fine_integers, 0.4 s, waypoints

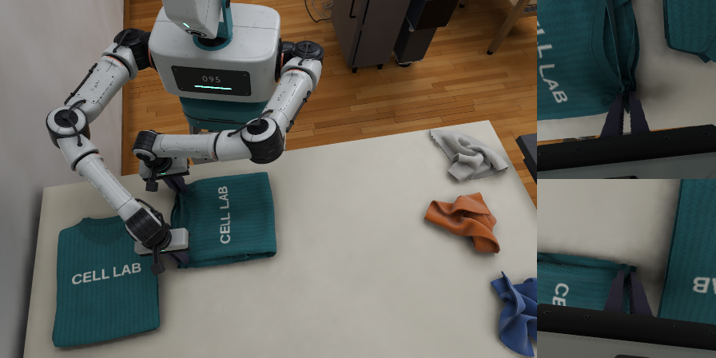R 551 -55 822, 1 11 -99, 21 -97 -11, 11. L 335 -106 822, -3 10 -99, 22 -97 -10, 11. Base. Camera 807 242 1871, -45 -7 -89, -12 99 -2
55132,-5536,82160,-30152,-3124,-314,1060,33525,-10569,82200,-30190,-3458,253,1114,0,0,0

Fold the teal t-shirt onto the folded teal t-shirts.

55015,-5378,81676,-30172,-3181,-219,557,33544,-10234,81735,-30200,-3471,289,514,-2,0,-2
